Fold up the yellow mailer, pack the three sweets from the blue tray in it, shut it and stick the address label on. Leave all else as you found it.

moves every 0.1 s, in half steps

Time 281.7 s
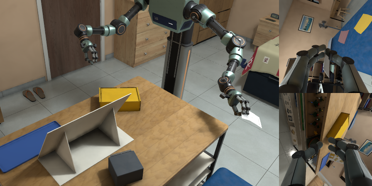C533 R437700640546561436563426475013t500484645i512515647m488515647e471673734 L644688514519507402480598503000t500506645i512494646m488492646e659653636

B533435581
Lt500489495i500509496 B534435582
Lt500490495i500508496 B533436581
B533437579
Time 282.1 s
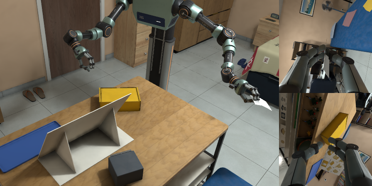C533 R436700621559561447567427489013t500484645i512515647m488515647e446673717 L665687541539507408480598499000t500506645i512494646m488492646e652653668

B531438577
B530441574
B528443571
B527445568
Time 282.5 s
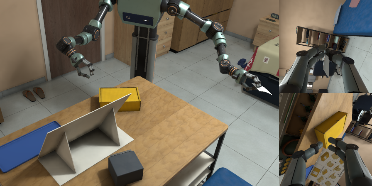C533 R439700598570561463568426506013t500484645i512515647m488515647e428673697 L681688577561507421481598494000t500506645i512493645m488492646e639653694

B526449564
B525451561
B522455556
B519459551
